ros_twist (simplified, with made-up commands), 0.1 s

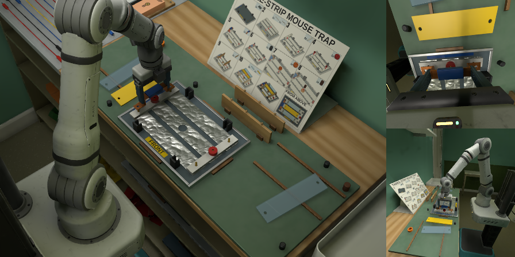R 435 216 87, -1 0 -100, 100 3 -1, 87. Base. Camera -121 -663 1181, 39 49 -78, 77 -63 -1

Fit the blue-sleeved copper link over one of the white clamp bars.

twist: {linear: {x: 0.002, y: 0.000, z: -0.021}, angular: {x: 0.00, y: 0.00, z: 0.00}}
gripper: {position: 0.077}
cmd_vel: {linear: {x: 0.000, y: 0.000}, angular: {z: 0.00}}
